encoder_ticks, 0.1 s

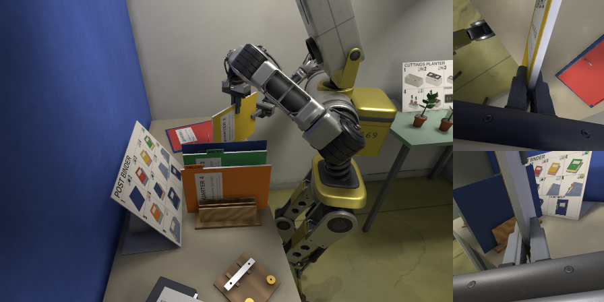R joints 70 98 -117 118 21 52 -147, 316 -254 994, 47 88 0, 88 -47 0, 7. L joints 123 -16 -111 72 132 -75 -42, 371 -149 1070, 0 0 -100, 88 -47 0, 7. Torso joints 439. Base. Camera 220 776 1540, 17 -79 -59, -98 -19 -2
2848,3166,718,3389,2285,2634,371,7,3452,1861,781,2862,3545,1194,1571,7,439,0,0,2048

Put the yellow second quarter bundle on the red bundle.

2848,3166,718,3390,2285,2633,371,0,3452,1861,781,2862,3545,1194,1572,26,439,0,0,2048
